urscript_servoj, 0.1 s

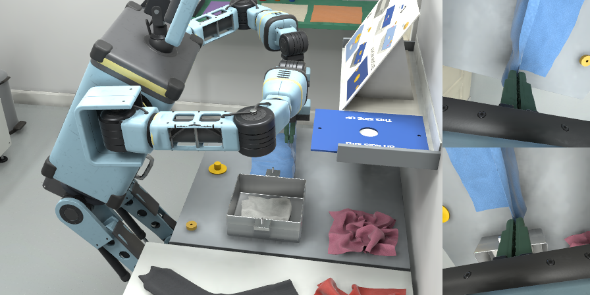R joints 123 9 -89 91 -86 92 -8, 476 22 142, 0 0 -100, 100 -1 0, 2. L joints 129 51 -97 112 97 -89 -29, 474 239 140, 0 0 -100, -100 0 0, 2. Torso joints 384. Base. Camera 498 -1455 1041, -13 84 -53, 99 13 -2
servoj([2.1393, 0.1650, -1.5497, 1.5842, -1.5048, 1.6037, -0.1392]) # right
rq_move(250) # right
servoj([2.2496, 0.8907, -1.6915, 1.9560, 1.6845, -1.5453, -0.5135]) # left
rq_move(250) # left
set_torso([0.384])
set_base([0.000, 0.000, 0.0000])

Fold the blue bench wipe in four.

servoj([2.1233, 0.1736, -1.5606, 1.6406, -1.5179, 1.5889, -0.0926]) # right
rq_move(242) # right
servoj([2.2335, 0.9158, -1.6974, 2.0088, 1.6640, -1.5304, -0.4887]) # left
rq_move(244) # left
set_base([0.000, 0.000, -0.0001])
